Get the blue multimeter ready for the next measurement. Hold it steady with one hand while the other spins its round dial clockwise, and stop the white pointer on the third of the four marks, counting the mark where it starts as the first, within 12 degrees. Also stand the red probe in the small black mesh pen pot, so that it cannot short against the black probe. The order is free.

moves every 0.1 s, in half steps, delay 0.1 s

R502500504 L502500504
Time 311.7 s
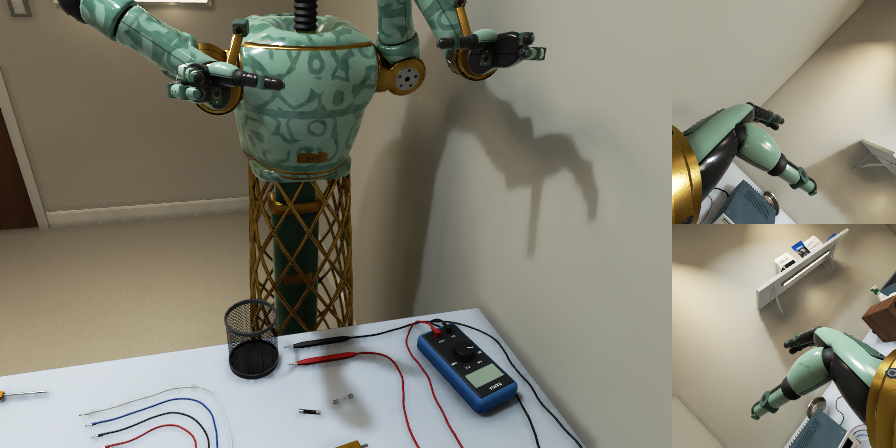C530 R475529373573489433432484428081t513490603i518589604m503590605e414514430 L542521394438486422421511561081t513510603i518411604m503411605e521495468

R502504504 L502504504
R501514503e501516498 L502516504e503518495
R501530503e500534500 L501530503e502534497
R502542504e502544497 L501542503e503544495
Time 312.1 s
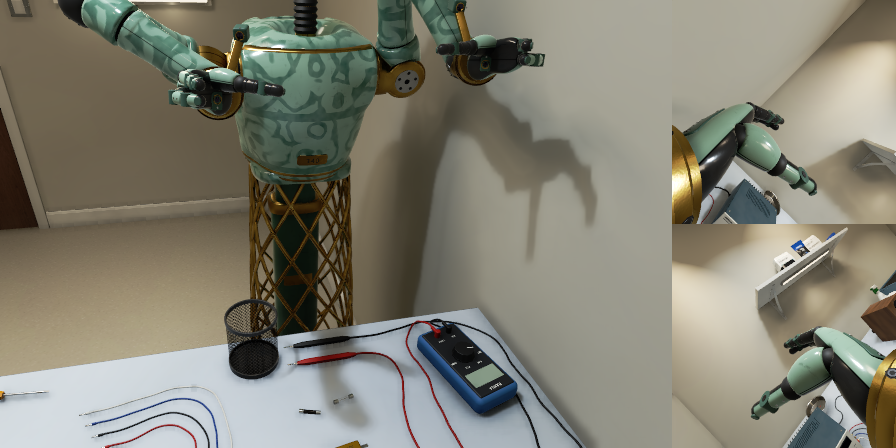C530 R475533373573489433432484428081t513490603i518589604m503590605e414518430 L542524394438487422421511561081t513510603i518411604m503411605e521499468

R502550504e505546491 L502550504e505546487
R501546503e504544493 L502548504e504544489
R501542503e504540498 L501542503e504542493
R502538505e503540499 L500538504e502542497
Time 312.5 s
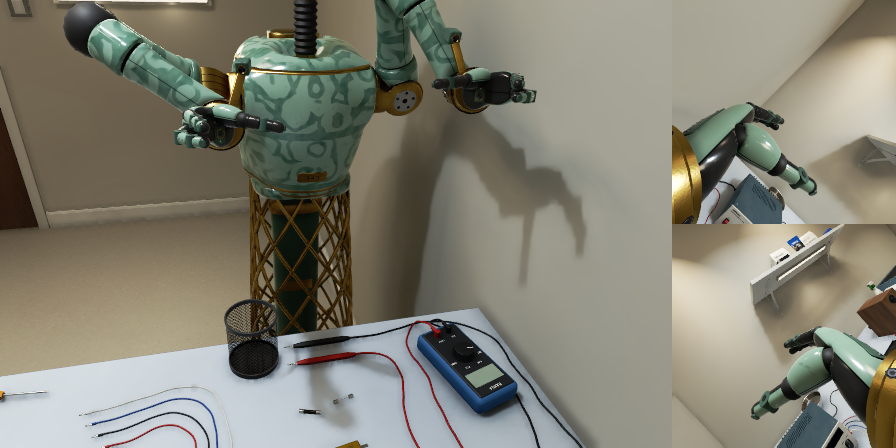C530 R475544373573489433432485428081t513490603i518589604m503590605e414527429 L542535394438487422421511561081t513510603i518411604m503411605e521508466

R502538505e501542498 L502540505e502542497
R501538503e501542498 L502540504e503542495
R501538503e503540499 L502538504e502542497
R502536504e503540499 L501538503e501542498
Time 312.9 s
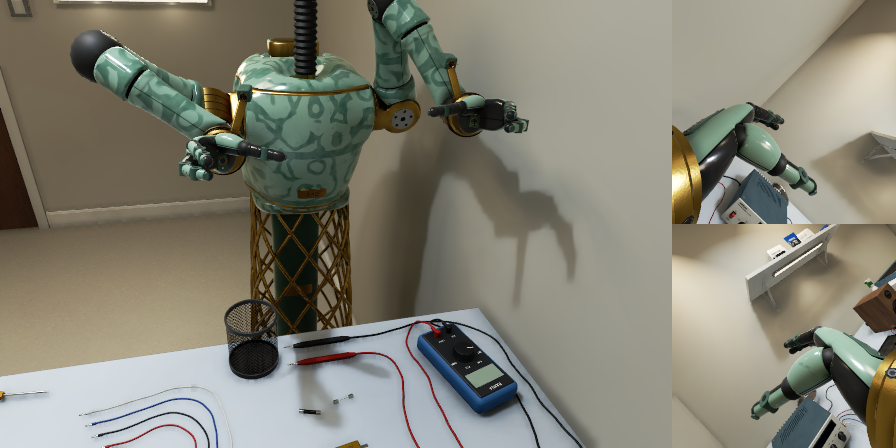C530 R474552373573489433432484428081t513490603i518589604m503590605e414536429 L542544394438487422421511561081t513510603i518411604m503411605e521517467

R502530504e501538503 L501532503e499540502
R501518503e499526502 L502516504e498528503
hold
hold
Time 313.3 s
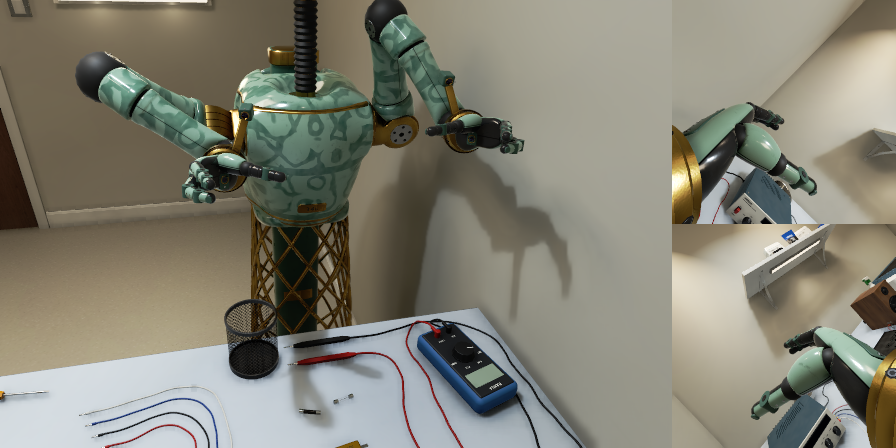C530 R474557373573489433432484428081t513490603i518589604m503590605e414542430 L542548394438487422421511561081t513510603i518411604m503411605e520523468

L501502503
hold
hold
Rt500499500i500502500
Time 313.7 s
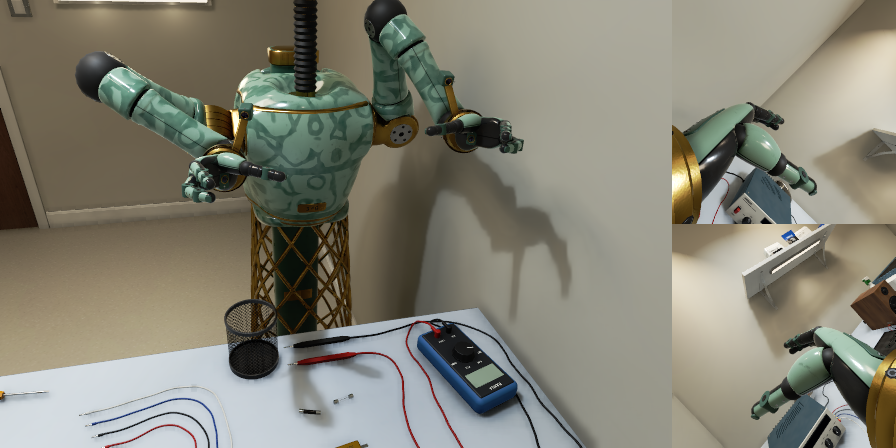C530 R475557373573489433432484428081t513490603i518589604m503590605e414542430 L542548394438487422421511561081t513510603i518411604m503411605e520523468

Rt500494498i500507497m500504498
Rt498487493i500514492m500511494
Rt499483489i500519487m500515490
Rt500485488m500515489
Rt501490491i500511490m500512490
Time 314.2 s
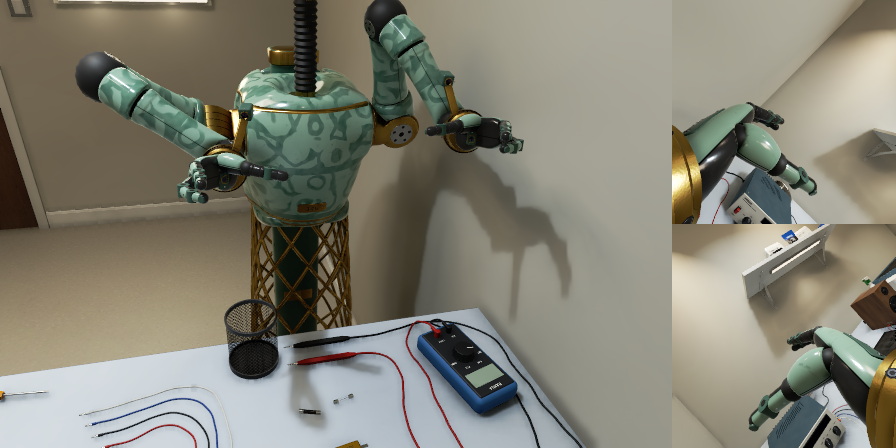C530 R474557373573489433432484428081t511476596i518603597m503601598e414542430 L542548394438487422421511561081t513510603i518411604m503411605e520523468

Ri500505495
Ri500502498m500504497
hold
Lm500501500
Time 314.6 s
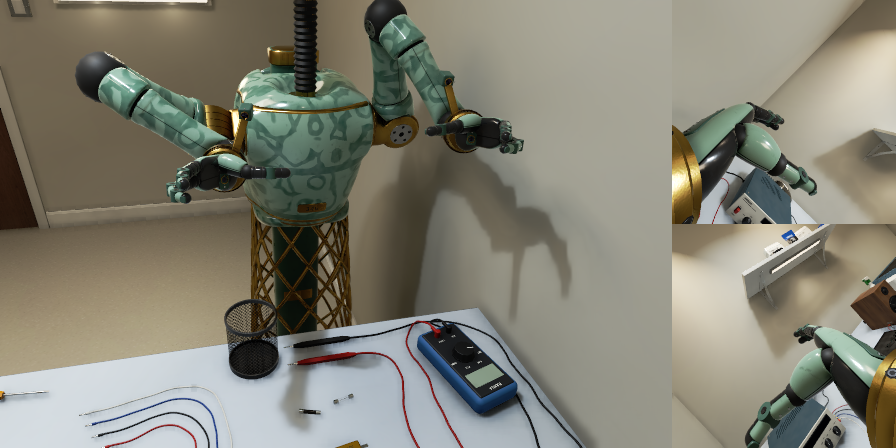C530 R475557373573489433432484428081t513469589i518610590m503611591e414542430 L542548394438487422421511561081t513510603i518411604m503411605e520523468

Li498500500m500513500
Li497500500m500540488
Li496500500m501547471
Li497500500m502537460
Li498500500m502517468
